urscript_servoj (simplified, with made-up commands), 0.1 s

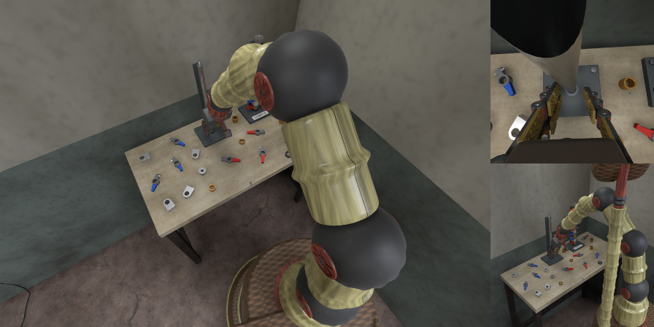R joints -12 12 32 95 8 16 -12, 673 147 771, 41 12 -90, 28 -96 -1, 40. Torso joints 25. Base. Camera 46 176 1501, 50 -13 -85, -25 -97 0
servoj([-0.2065, 0.2054, 0.5574, 1.6531, 0.1406, 0.2823, -0.2035])
rq_move(177)
set_torso([0.025])
set_base([0.000, 0.000, 0.0000])

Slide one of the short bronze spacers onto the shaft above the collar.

servoj([-0.1908, 0.1329, 0.5308, 1.7098, 0.1032, 0.3833, -0.1814])
